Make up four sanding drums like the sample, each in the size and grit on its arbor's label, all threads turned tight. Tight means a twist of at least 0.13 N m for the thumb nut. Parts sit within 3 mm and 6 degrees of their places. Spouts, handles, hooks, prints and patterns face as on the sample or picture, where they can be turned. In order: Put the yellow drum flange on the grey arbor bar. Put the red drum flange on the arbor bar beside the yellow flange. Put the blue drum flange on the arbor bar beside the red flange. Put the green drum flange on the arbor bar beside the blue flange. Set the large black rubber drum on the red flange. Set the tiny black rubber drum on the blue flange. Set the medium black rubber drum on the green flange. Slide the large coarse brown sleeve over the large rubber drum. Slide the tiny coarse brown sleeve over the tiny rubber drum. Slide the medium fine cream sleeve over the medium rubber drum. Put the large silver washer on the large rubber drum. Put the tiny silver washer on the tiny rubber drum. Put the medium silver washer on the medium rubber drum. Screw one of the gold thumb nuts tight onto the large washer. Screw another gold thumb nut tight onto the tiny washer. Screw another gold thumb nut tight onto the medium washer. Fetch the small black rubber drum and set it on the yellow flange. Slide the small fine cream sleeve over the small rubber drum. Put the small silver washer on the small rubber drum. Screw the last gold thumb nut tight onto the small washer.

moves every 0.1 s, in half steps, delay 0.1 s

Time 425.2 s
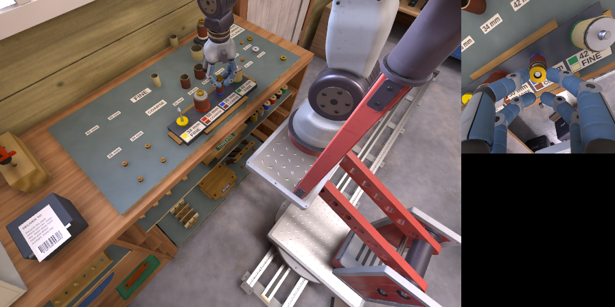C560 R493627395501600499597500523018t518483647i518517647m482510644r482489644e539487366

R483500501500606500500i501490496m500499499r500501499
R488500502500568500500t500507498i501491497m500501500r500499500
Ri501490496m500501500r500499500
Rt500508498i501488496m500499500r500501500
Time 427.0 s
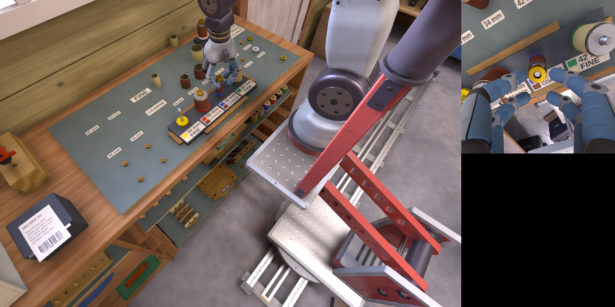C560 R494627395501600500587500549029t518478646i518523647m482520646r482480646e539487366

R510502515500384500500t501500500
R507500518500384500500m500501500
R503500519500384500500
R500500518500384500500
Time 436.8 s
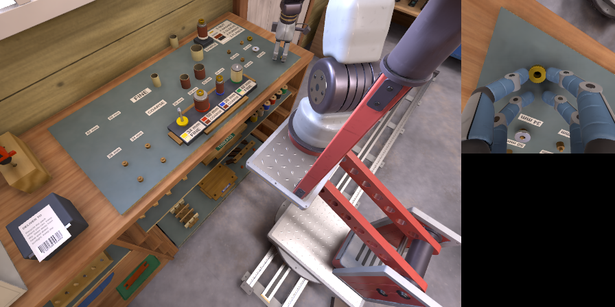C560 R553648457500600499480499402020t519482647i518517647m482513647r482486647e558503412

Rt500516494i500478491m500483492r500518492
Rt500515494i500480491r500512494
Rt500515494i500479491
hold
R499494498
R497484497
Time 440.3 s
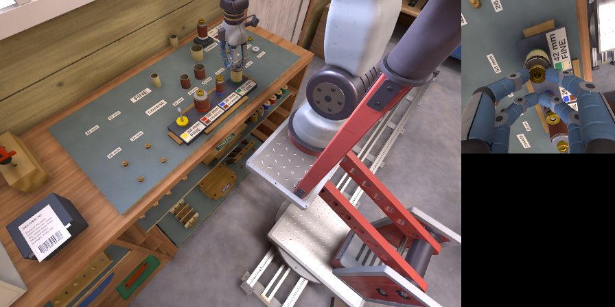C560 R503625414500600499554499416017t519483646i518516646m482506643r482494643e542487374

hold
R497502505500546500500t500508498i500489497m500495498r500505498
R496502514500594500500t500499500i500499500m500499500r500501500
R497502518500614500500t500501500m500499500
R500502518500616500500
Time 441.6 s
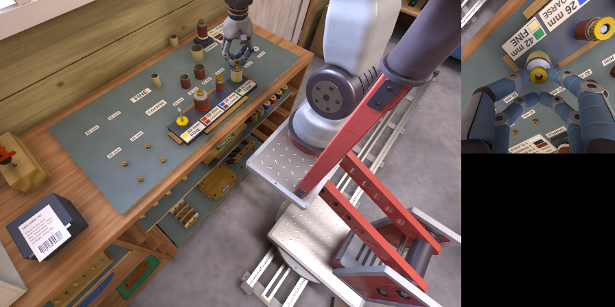C560 R507626421500600499401500488020t518483647i518519647m482507644r482493644e543488377

R518500493499616498500i500493498
R515500490502616499500t500503499
R514500488502616499500i500492497
R511502485500616500500t501504498i500491497
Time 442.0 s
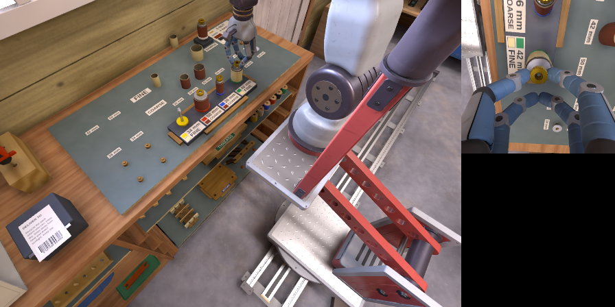C560 R510626420500600499425501566020t518483647i518519647m482507644r482493644e545488376

R507500484500616500500
R503500482500616500500i500491497
R499500480499616498500i500491497
R496500480499616498500i500490497
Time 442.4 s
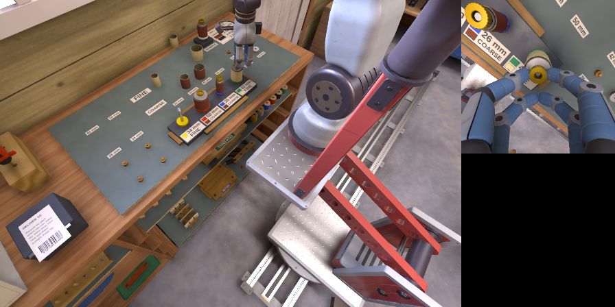C560 R512626417500600499500501600019t519483646i518518647m482507644r482493644e546487374

R493500482500616500500t499505499
R488500486500616500500i500489497
R485500489500616500500
R484500490500616500500
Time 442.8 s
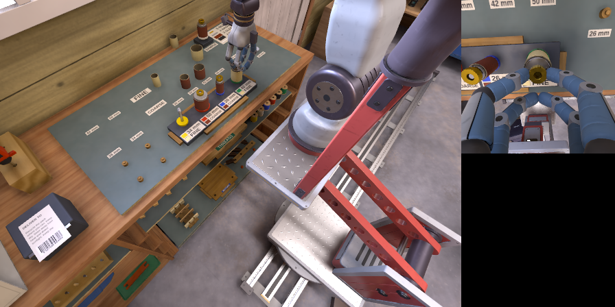C560 R510626413500600499575500566019t519483647i518517647m482507644r482493644e546486372

R482500494500616500500t500506498i500489496
R480502498499616498500
R481500503499616498500
R484500506500608500500t500507498i500488496
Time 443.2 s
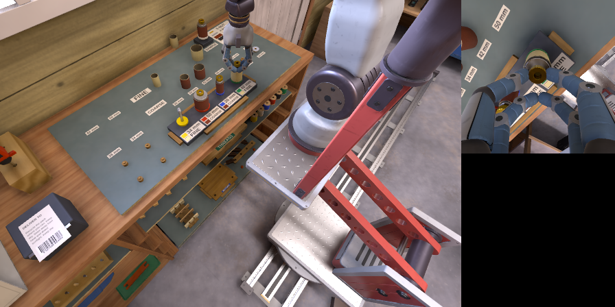C560 R506626412501600499599499487018t518483647i518517647m482507644r482493644e544487372

R490500503500568500500
R496500501500526500500t500507497
Rt500508497
Ri500488495
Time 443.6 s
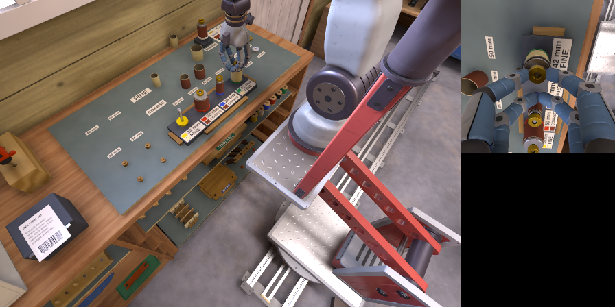C560 R504626413501600499580499440018t519482647i518516647m482507644r482493644e543487373

Rt500506497i500490495m500500499r500500499
Rt500502498i500494496m500504500r500496500
Rt500499498i500497496m500510501r500490501
Rt500498498i500498497m500512502r500488502
Rt499498499i500499498m500510502r500489502
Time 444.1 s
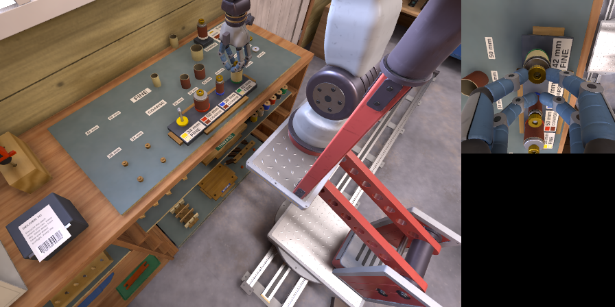C560 R504626413501600499580499439020t519481646i518517645m482510644r482490644e543487373

Rt499498500i500500499m500507502
Rt500497501i500501500r500496501
Rt500498502i500502501
Ri500502501r500498501
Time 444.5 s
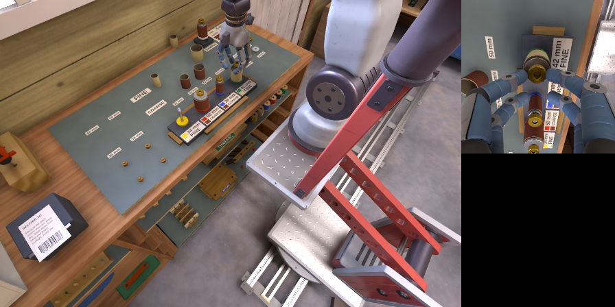C560 R504626413501600499580499440024t518478645i518518644m482521647r482479646e543487373

Rt500500501i500503501m500501500
Ri500503501
R502500499500492500500
R507500496500454500500
R513500494500410500500i500501501
R517500496500388500500
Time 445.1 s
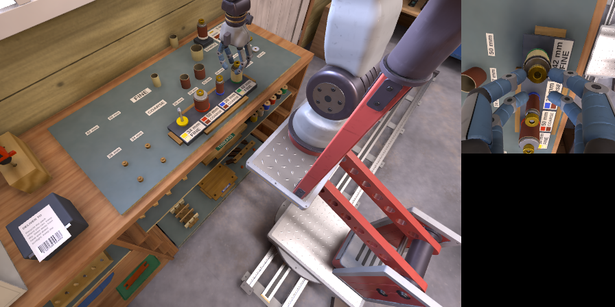C560 R505626413501600499587499451028t518477647i518522646m482522647r482478647e543487373

R517500499500384500500
R518500503500384500500
R518500506498384501500
R516500510498384501500
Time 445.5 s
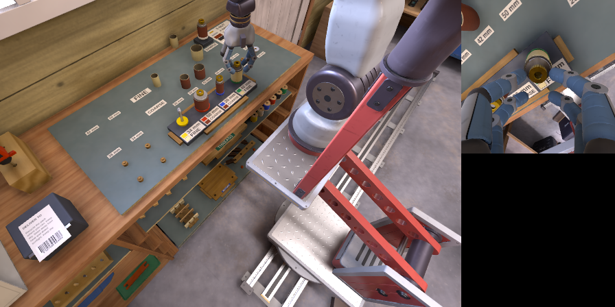C560 R508626412501600499595499531029t518477647i518523647m482522647r482478647e545487372

R513500512500384500500
R510500515500382500500
R506500516500382500500
R503500519500384500500
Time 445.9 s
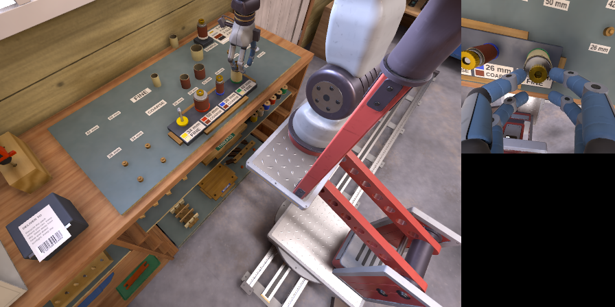C560 R511626415501600499539501592029t518477647i518523647m482522647r482478647e546487373

R500500518500384500500
R494500518500384500500
R492500515500384500500
R489500515498382501500
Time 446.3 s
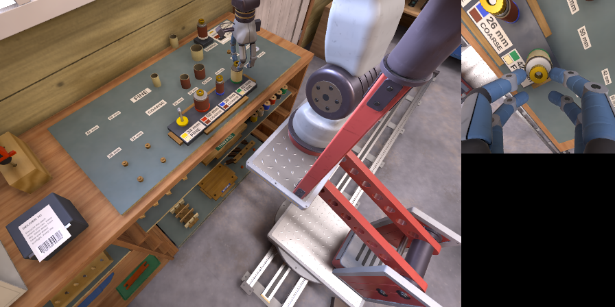C560 R511626419501600499456501590029t518477647i518523647m482522647r482478647e545487375

R486500512498382501500
R484500509500384500500
R481500506501384502500
R480500501500384500500
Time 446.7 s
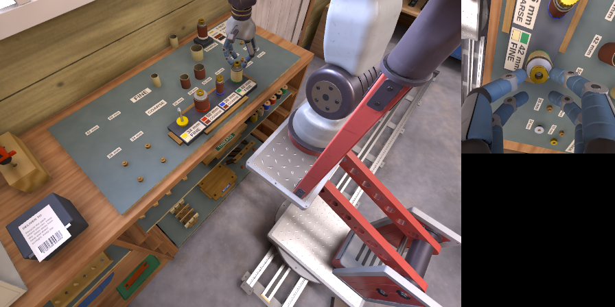C560 R508626421501600499403501526029t518477647i518523647m482522647r482478647e544488377

R483500496500384500500
R484500493500384500500
R485500489498384501500
R486500486500382500500
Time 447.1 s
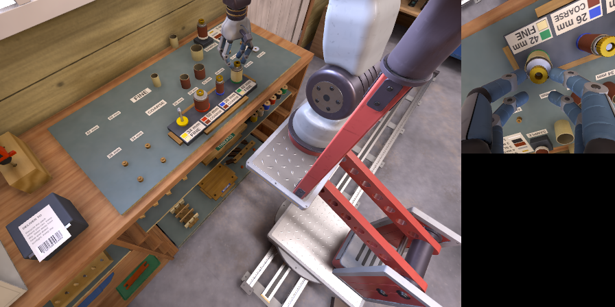C560 R505626421501600499417500445029t518477647i518523647m482522647r482478647e542489377

R490500485500382500500
R494500484500384500500
R500500482498384501500
R503498482498384501500
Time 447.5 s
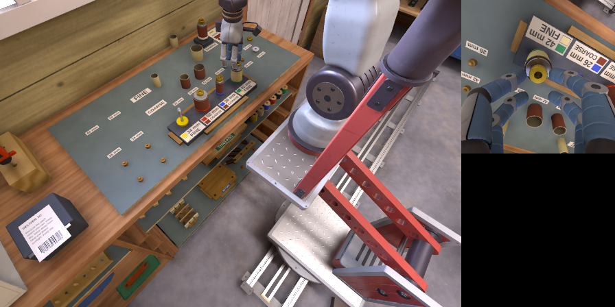C560 R502626418501600499487499401029t518477647i518523647m482522647r482478647e541488376

R504500483500392500500
R502500490500430500500
hold
hold
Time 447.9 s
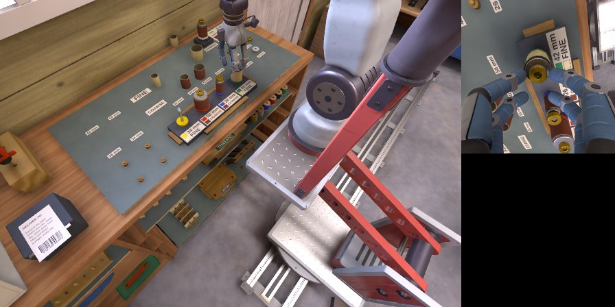C560 R503626414501600499556499417029t518477647i518523647m482522647r482478647e542488374

hold
R501500502500506500500t500504500i500496500m500496500r500504500
R501500502500512500500t500505500i500495500m500495500r500505500
R498500501500514500500t500505500i500495500m500495500r500506500
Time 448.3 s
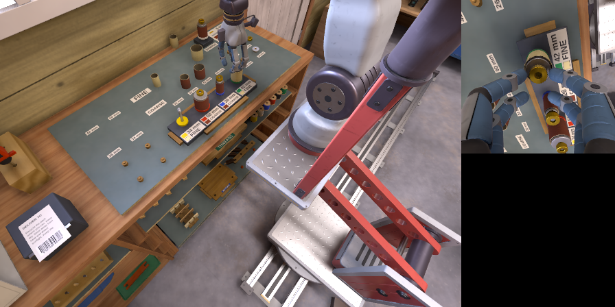C560 R503626414501600499555499416026t518479647i518521647m482521647r482479647e542488374

R497500503500520500500t500501500i500498500m500499500r500502500
R497500508500554500500t500506498i500491497m500493497r500508497
R496500514500592500500t500510496i500484494m500486494r500514494
R497500518500612500500t500514494i500480491m500482492r500518492
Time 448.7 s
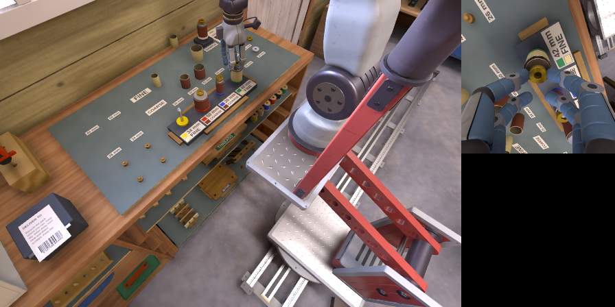C560 R503626416501600499528499404019t518483646i518518647m482515645r482486645e542488375

R503500519502614499500i500481492r500513494
R507500518502614499500t500514495i500480492m500491497r500509497
R509498516500614500500
R512498514500614500500
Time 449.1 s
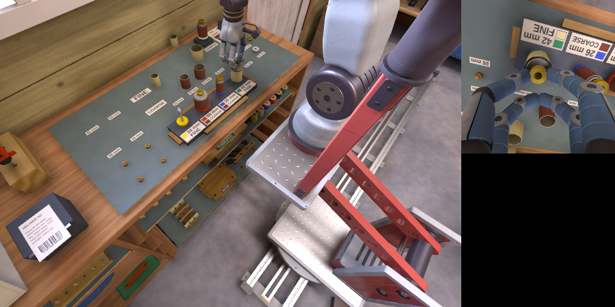C560 R503626419501600499447500415017t518484646i518517646m482506642r482494642e541489376

R515500511500614500500t501512495i500481492m500493497r500507497
R516500507500616500500t501510496i500484494m500495498r500504498
R517500504499616498500t501508497i500486495m500498499r500502499
R518500500499614498500i500488496m500499500r500501500
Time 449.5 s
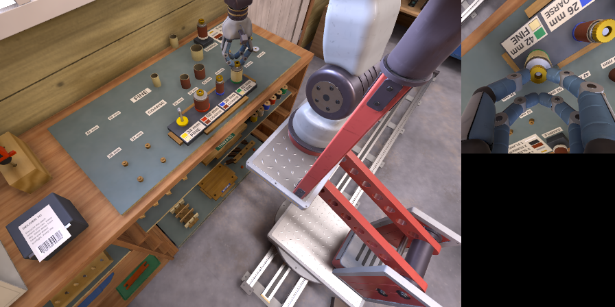C560 R506626421500600499402500483017t518484646i518517646m482506643r482494643e543488377

R519500497502614499500t500507497i500489496m500499500r500501500
R518498493502614499500m500500501r500500499
R514500488500614500500t500506498i500489497r500500499
R512500487500614500500i500490497
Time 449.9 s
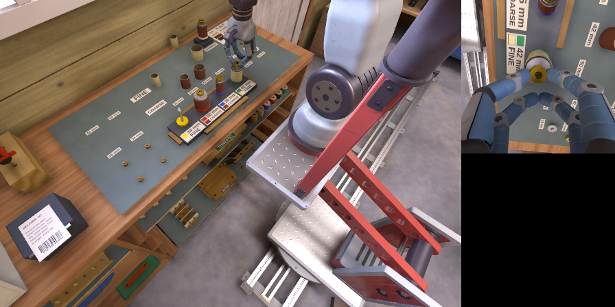C560 R510626420501600499421501561018t519484646i518517646m482508644r482493643e544488376

R508500485500614500500i500489496m500499499
R506500482500616500500
R503500482500616500500
R499500483500614500500
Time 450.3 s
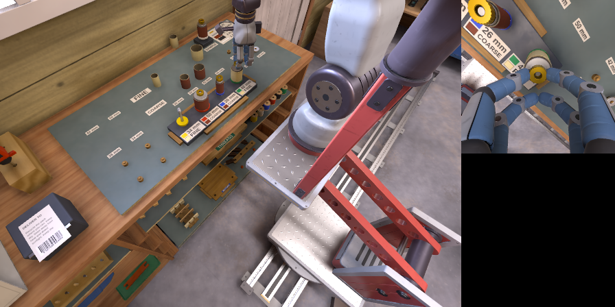C560 R512626417500600499493501600018t519483647i518517646m482507644r482493643e546487374

R494500484500614500500
R491498484500614500500t500508497m500499499r500501500
R488500486500614500500
R485500489500616500500
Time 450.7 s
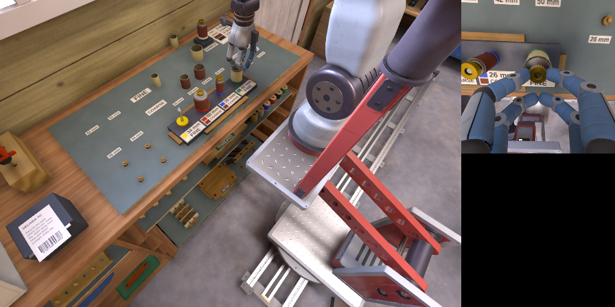C560 R510626414500600499569500572018t519483647i518517646m482507643r482493643e546486372

R484500493500616500500
R482500497500614500500i501488496m500498500r500502500
R482500500500614500500i501488496
R483498504500616500500i501488496r500502499
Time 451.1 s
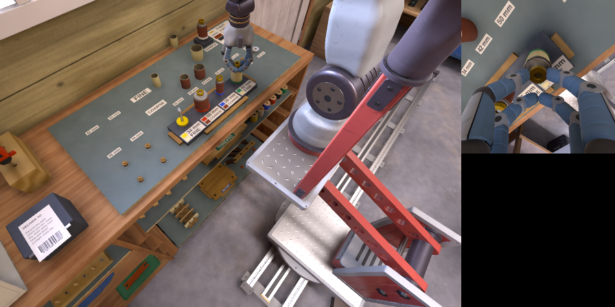C560 R507626412501600499600499497018t518484647i518517646m482507643r482493643e544487372

R485500507500608500500i501488496m500499499
R491500505500568500500t500507497i501489496r500500499
R497498503500526500500i501490497m500501500
Ri501490496
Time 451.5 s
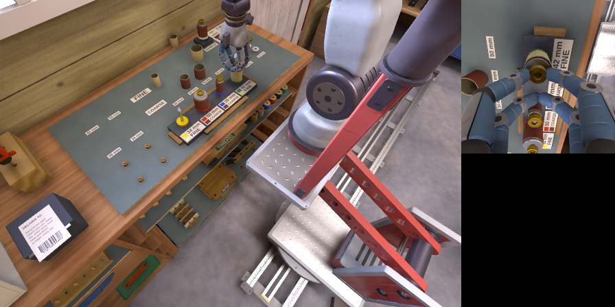C560 R504626413501600499580499440018t518483646i518517647m482507643r482493643e543487373

R500500500t500509497i501488495m500498499r500502499
Rt500507498i501490497m500497499
R500500500500498500500t500502499i500497499m500499500r500501500
R500498500500496500500t500499500i500501500m500501500r500499500
R500500500500492500500
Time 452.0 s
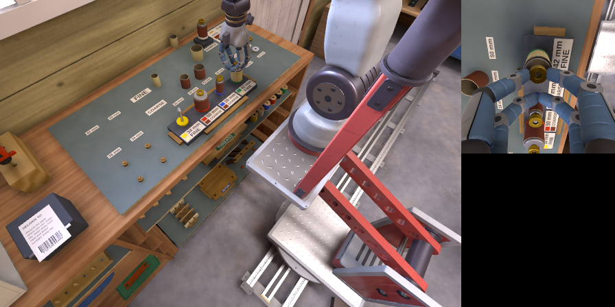C560 R504626413500600499580499440019t518483647i518518647m482507643r482493643e543487373

R502500499500490500500t500499500i500501500m500502500r500498500
R502500499500484500500t500499500m500502500r500498500
R504500499500470500500t500497500i500503500m500504501r500496501
R509500495500438500500t500496500i500504500m500504501r500496501
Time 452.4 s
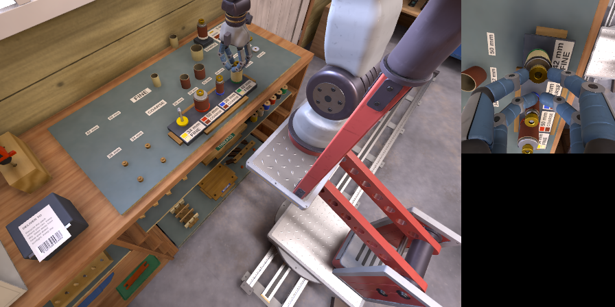C560 R504626413501600499586499449022t518481647i518520647m482509643r482491643e543487373

R515500495500406500500t500497500
R519500497500390500500i500501500m500506501r500494501
R518500500500386500500m500507502r500493502
R517498504500386500500m500508502r500492502
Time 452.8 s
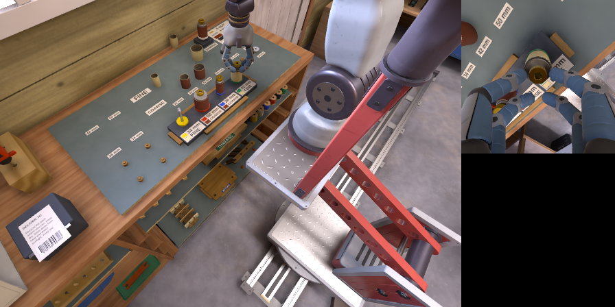C560 R508626412501600499599499514029t518478647i518523647m482514644r482486644e544487372

R515500508500386500500r500494502
R515500511500386500500m500504501
R512500514498388501500r500498501
R509500516498388501500
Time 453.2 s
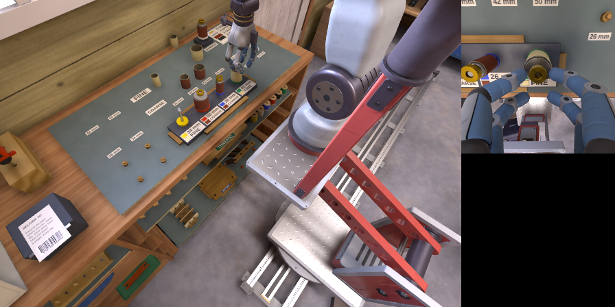C560 R511626414501600499556500583029t518478647i518523647m482521646r482479646e546486372

R504500517500386500500r500499500
R501500517500386500500r500499500
R497500518500386500500
R493500516500386500500
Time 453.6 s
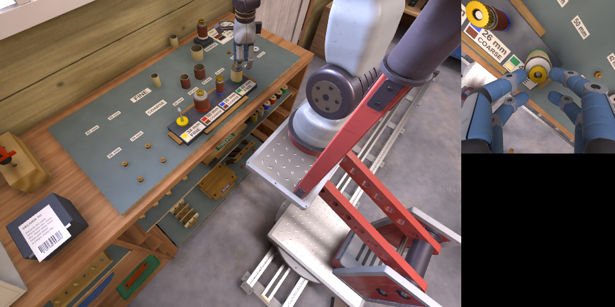C560 R511626418501600499477501597029t518478647i518523647m482522647r482478646e546487374

R490500513500386500500
R488500513500386500500
R485500510500386500500
R484500506500388500500
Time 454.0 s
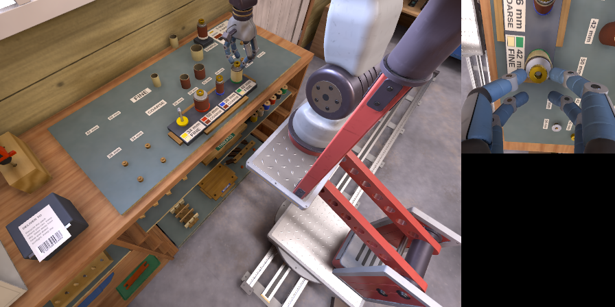C560 R509626421501600499413501549029t518478647i518523647m482522647r482478646e544488376

R484500503498388501500
R483500499498386501500
R483500496500386500500
R484500493501386502500
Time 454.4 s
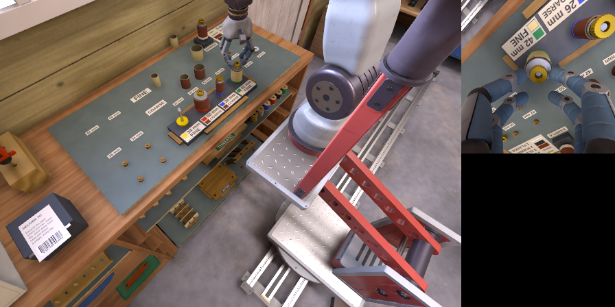C560 R506626421501600499405500468029t518478647i518523647m482522647r482478646e543488377

R485502489498386501500
R488500486500388500500
R490500485500388500500
R496498483500386500500
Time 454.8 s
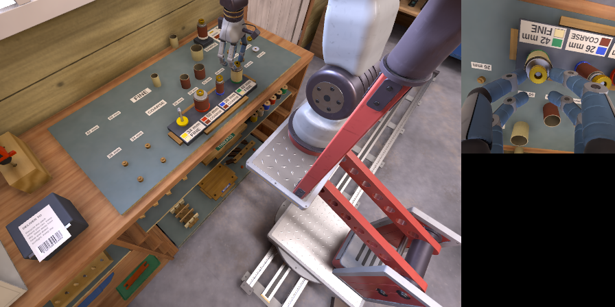C560 R503626419501600499459500409029t518478647i518523647m482522647r482478646e541489377

R499500483498386501500
R503500482498388501500
R505500485500394500500
R505498490501432502500
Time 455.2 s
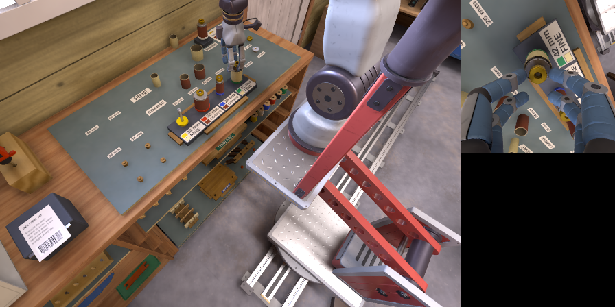C560 R503626415501600499539498408029t518478647i518523647m482522647r482478646e541488375

R500500497500474500500
hold
hold
R500500500500506500500t500502500i500498500m500498500r500501500
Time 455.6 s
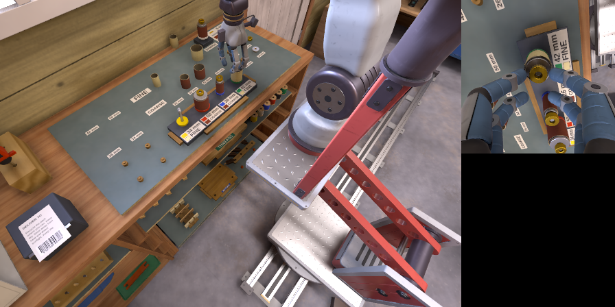C560 R503626414501600499557499418029t518478647i518523647m482522647r482478646e542488374

R498500501500512500500t500505500i500494500m500495500r500505500
R500500503500516500500t500505500
R498500504500522500500t500505500i500494500m500495500r500505500
R497500508500554500500t500502499i500496498m500497499r500502499
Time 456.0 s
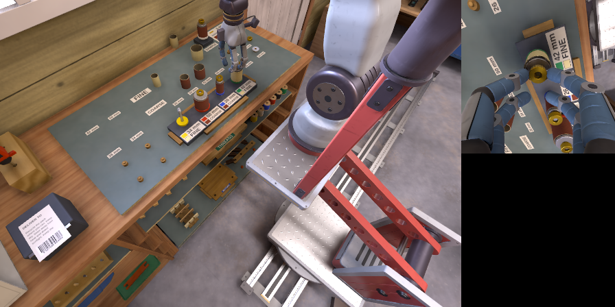C560 R503626415501600499550499413022t518482647i518519647m482518647r482482646e542488374

R496500514500592500500t500507497i500488496m500491497r500509497
R499500517500610500500t500512495i500481492m500485493r500515494
R503500519500614500500t500513495i500480492m500484493r500516493
R506500519502614499500t500514495i500479492m500488495r500512495
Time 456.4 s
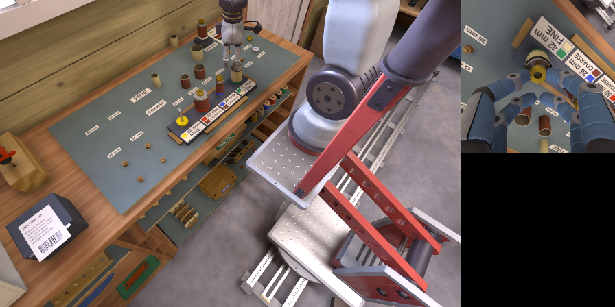C560 R502626417500600499487499401017t518484646i518517646m482507642r482492643e541488376

R509500516502614499500
R512500514500614500500i500480492m500493497r500507497
R515500511500614500500t500512496i500481493m500495498r500506498
R516500507500614500500t500510496i500483494m500497499r500504499
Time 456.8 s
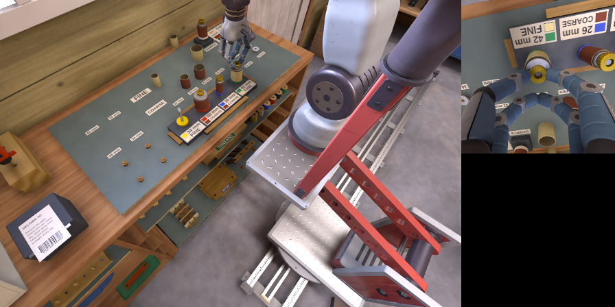C560 R505626421500600499417500444017t518484646i518517647m482505642r482493642e542489377

R517500504502614499500t500509497i500485495m500498500r500502500
R518500500500616500500t501508497i500487495m500499500r500501500
R519500497500616500500t501507497i500489496m500501500r500499500
R518500493500614500500t500506498i500491497m500502501r500498501
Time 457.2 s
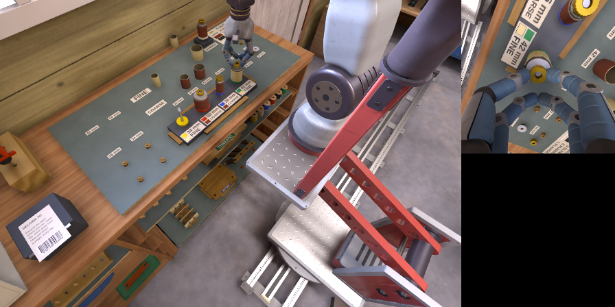C560 R508626421500600499403500524018t518484647i518517647m482506643r482493643e543488377

R515500490499614498500t500504498i500491497m500503501r500497501
R512500487499614498500
R508500485500614500500
R506500482502614499500t500507498i500489497m500499500r500501500
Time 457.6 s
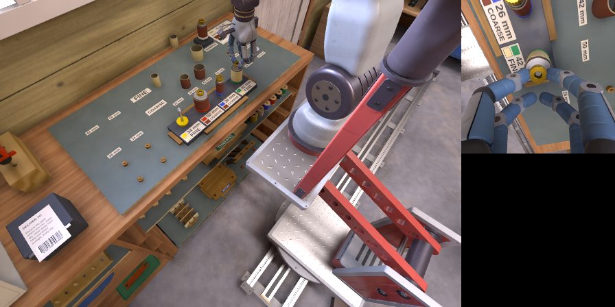C560 R511626419500600499453501588018t518483646i518518647m482509644r482490644e545487376

R503500482500614500500t500509497i500486495m500496498r500505498
R499500483500614500500t500510496i500485494m500494497r500506497
R496500483500616500500m500496498r500504498
R491500484499616498500t500508497i500487496m500499500r500501500
